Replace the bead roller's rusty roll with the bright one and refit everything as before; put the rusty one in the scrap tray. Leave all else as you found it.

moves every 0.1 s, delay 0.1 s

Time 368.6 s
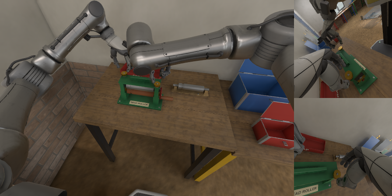C548 R511594367500600499575500566043t514521634i526580635m506581635r489543571e576533323 L469595389500600500407500537044t514479634i525420636m506419635r489418631e401570332 E509547

Re500510501
R501499499
hold
hold
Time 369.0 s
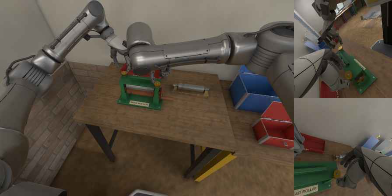C548 R511594367500600500575500566043t514521634i526580635m506581635r489543571e577538323 L469595389500600500407500537044t514479634i525420636m506419635r489418631e401570333 E509547

R500509498e499498500 L501508497
R499519498e498496500 L500516496
R500519498e497496500 L500517497
R501514499t500503500i500499500m500498500e498497500 L500513498t500499500i500502500m500502500r500502500
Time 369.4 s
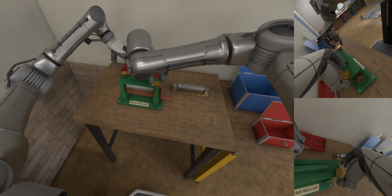C548 R511599367500600500575500566043t514521634i526580635m506581635r489543571e576537323 L469599388500600500407500537044t514479634i525420636m506419635r489418631e401572332 E509547

R501507499t501506500i500495500m500495500e499497500 L501508499t501495500i500506500m500505500r500505500
R501502499t501509500i500492500m500492500e498495500 Lt501492500i500509500m500508500r500508500
Rt502510500i500490500m500490500e498497500 L501500498t502490500i500510500m500510500r500510500
Rt502510500i500489500m500489500 Lt502490500i500511500m500511500r500511500
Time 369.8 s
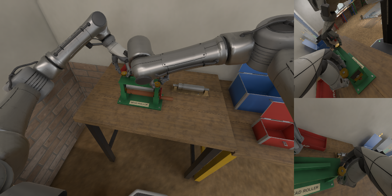C548 R511603367500600500575500566030t515528634i526574635m506574635r489543571e575535323 L469603388500600500407500537031t515474634i525427636m506425635r489425631e401574331 E509547

Rt500499500i500495500m500495500 Lt501491501i500501500m500510500r500510500
Rt501514496i499495498m500496497r500500499 Lt500492498i499506498m500502499r500505500
Rt504535485i497486494m500487492r500500497 Lt503472489i498517493m500507496
Rt507551472i496477490m499479488 Lt506455476i497528488m499513493
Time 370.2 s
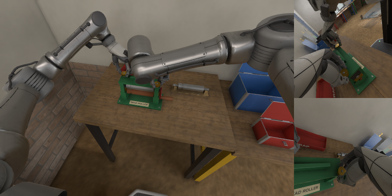C548 R511602367500600500575500566023t515530634i526570635m506569635r489543571e575535323 L469602388500600500407500537024t515470635i525430636m506430636r489435631e400574331 E509547

Rt507549473i497476490r500500497 Lt507452473i496531486m499516492
Rt507550472i497473489m499477489r500500497 Lt507451472i494533485m499518492
Rt507549473r500500497 Lt506453473i492530486m500519491r500503500
R501498500501499501500t507549472r500500497 L503498498500499500500t506454474m501520492
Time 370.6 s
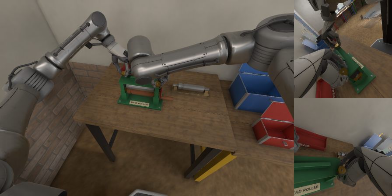C548 R511603367500600499575500566020t516532634i527570635m504567634r489543567e575535323 L469603388500600500407500537019t516466633i528432635m504430635r489435631e401574331 E509547

R501498500501493501500t507549472m502480490r500501497e504491498 L503498499500494500500t506453474i493532486
R501498500500488500500t507549472r500501497 L502498499500488500500t506453473i495532485m502519492
R500498500500486500500t507549472i494473488r500501497 L502498499500485500500t506453473
R501498500500485500500t506549472 L502499499500485500500t506453473
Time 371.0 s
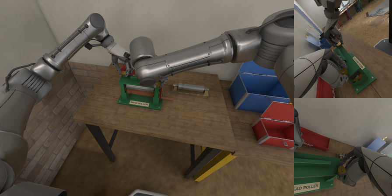C548 R511602367500600500567500574019t516533634i527570635m502566634r489544563e577532323 L469603388500600500403500526019t516466633i527432636m505430636r489438631e398575330 E509547

R501499500500484500500t506549472i495472488r500501498 L502498499501485500500t505458478i494529487m501517492
R501499500500482501500t506549472 L502498499501483500500t506454474i494531485m501519491
R501499500500472501500t506549472r500502499 L502499499500472500500t506454475
R501499500500461501500t506549472 L502499499500461500500t506454475i492529486m500519492
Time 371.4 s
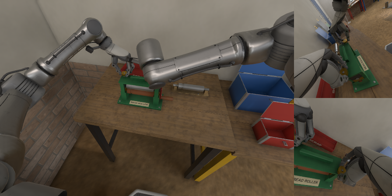C548 R511603367500600499549500587019t516533634i526570635m502566633r489545561e583532321 L469603388500600500400500505019t516467633i529433635m506430636r489438631e394577326 E509547

R501499500501456501500t506549472 L501499499500456500500t506455475m500518492
R501499500501454501500t505549472 L501499499500455500500t506455475
R500499500500454501500t505549472 L501499500501455500500t506456476
R500499500500454501500t505549472i495471487e526496486 L500499500501455500500t506455476
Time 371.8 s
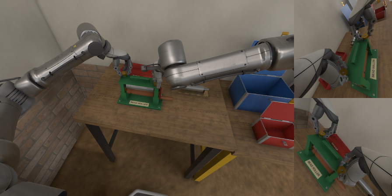C548 R511603367501600500481500598019t516533634i526570635m502566633r489547560e598534316 L469603388500600499421500439019t516467633i527432636m505430635r489438631e386580320 E509547

R500499499500454501500t505549472 L500499500500455500500t506455476
R500499499500458501500t505549472 L500499501500457500500t506455476
R500499499500474501500t504549472m503480490 L499499501500473501500t506455476
Rt504549472 Lt506454475
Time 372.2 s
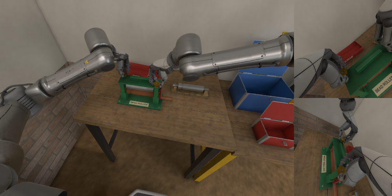C548 R511603367501600500430501571019t516533633i527570635m502566633r489547560e606530311 L469603388501600500467500406020t516467634i527432636m505430635r489438631e389586321 E509547

Rt504549473m504480490 Lt506455476
R497499498500500500500t504548473i493469486m505485492 Lt506455476
R499499499t504548473 L499499499500500500500t506455476
Rt504548473m503485492 Lt506455476
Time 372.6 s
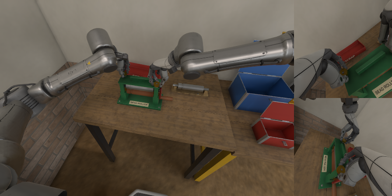C548 R512603368500600500425500566016t516534633i528571635m503562633r489547560e606528310 L469603388500600500475500403020t516467634i527432636m505430635r489438631e391586321 E509547

Rt503547473m502486493 Lt505455476
Rt503548473m502487493 Lt505455476
Rt503547473m501487494 Lt505455476
Rt503546475i495469487m501488494 Lt505456477i495529487
Rt500524491i497484495m500494497 Lt502477492i497514495m501509497
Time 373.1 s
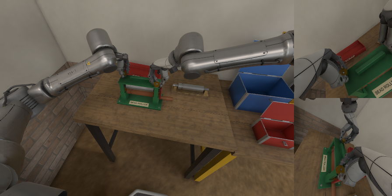C548 R512603368500600500425500566016t516534633i526571635m506562633r489547560e606528310 L469603387501600501475501403020t516467634i526432636m505430635r489438631e391586321 E509547

Rt500499500i501499500m499500500 Lt500501500i501500500m500501500
Ri503499500 Lm500499500r500499500
Ri501500500m500501500 Li500499500
Rt500501500 Lt500500499m500499500r500498500
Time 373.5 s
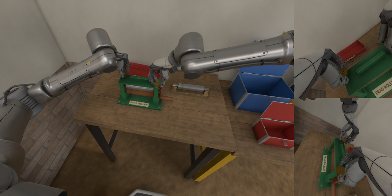C548 R512603368500600500425500566021t515531634i526573636m504563633r489547560e607528310 L469603387501600500475501403024t515470634i527431636m504429636r489438631e391586321 E509547

Rt500500499i500501500m500502500 Li499499500m500498500r500498500
Rt499496499i500505499m500506500r500499501 Lt499504499i499496499m500495499r500494500
Rt499494500i499506499m501510501r500498505 Lt499506500i498494499m501492499r500489500
Rt499494501m501512502r500499506 Lt499505501i498494499m502496500r500489500
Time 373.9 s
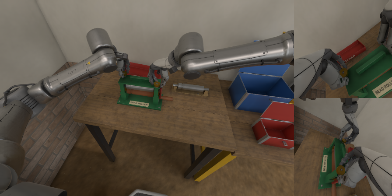C548 R512603368500600500425500566027t515529633i527576635m504568633r489546561e606528310 L469603388501600500475500403029t515472633i527427636m504425635r489433631e391586321 E509547

Rt500498501i499500500m502509502r500499506 Lr500492500
R501499499500505500500i500498500m502502501r500499506 L501499499500513500500t499504500i500496500m501497500r500493500
R500499498500511500500t500502500i500497500 L501499500500533501500t499504500r500494500
R499499498500515500500i500497500m500497500r500499503 L499499500500546501500m500498500r500496500
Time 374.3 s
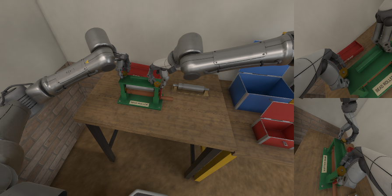C548 R511603367500600500428500569036t514525634i526577635m507577635r489544569e607529310 L470603388500600500461500408040t514477634i525421635m506420635r489421631e390586321 E509547

R499499498501517500500t500499500i500500501m500501500 L499498499500549500500t500501500
R501500499501517500500t499495500i500504500m500505500 L505497501500540498500
R501500499500516500500 L514498504500526498500
R501500498500525500500m500503500e489503507 L517499502500513499500
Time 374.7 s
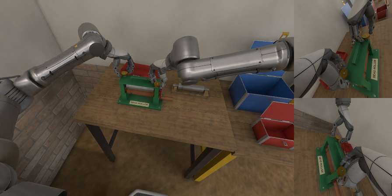C548 R511602367500600500447500585039t514523634i526578635m507579635r489543571e607533312 L471603389500600500414500448043t514479634i525420635m506419635r489419631e386579320 E509547

R502500499500538500500 L512499495
R500499504500537499500 L508499491500501500500t501493500
R498499512500525499500 L508499492t502490500
R501499513500513499500 L509499494t502490500
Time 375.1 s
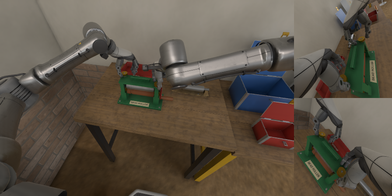C548 R511603369500600500492500600043t514521634i526580635m507581635r489543571e600534316 L475603387500600500411500455049t513485634i525420635m506419635r489419631e389578323 E509547

R508499508 L510499496t502489500
R511499504t501507500 L510499499t502489499
R512499504t502510500 L509499501
R509500505t502510499 L507499504t501492499
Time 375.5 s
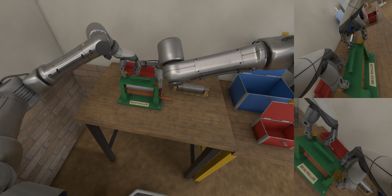C548 R514603372500600500500500600049t513515634i526580635m507581635r489543571e597535317 L479603386500600500411500455042t514478634i525420635m506419635r489419631e390579324 E509547

R506499505t502510499 L505499506
R504499505 L503499508t500498500
R502499506t501507499 L502499509
R499499507t501506499 L500499509t500503500
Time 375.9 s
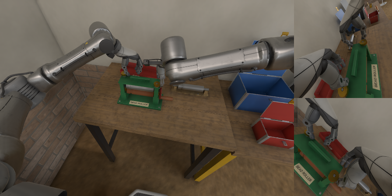C548 R516603375500600500500500600043t514521634i526580635m507581635r489543571e598535316 L481603389500600499411500455036t515472634i525420635m506419635r489419631e393579326 E509547

R496499507 L497499510t499505500
R494499506t500502500e493498503 L494499510t499507501
R492499504t500500501 L491500510t498509501
R490498502t500499501 L490500509t498511501
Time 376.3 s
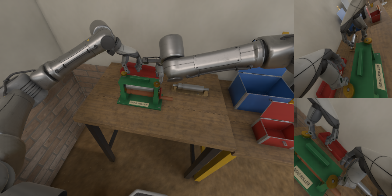C548 R514603378500600500499500600039t515525633i526580635m507581635r489543571e596535317 L480602393500600500411500455035t515471633i525420635m506419635r489419631e394578327 E509547

R488499501t500497501 L489500507t498512501
R486499499t499495500 L488500504t498513501
R485500496t499493500 L488500501t498512501
R486500494t498491501 L489499498t498510501
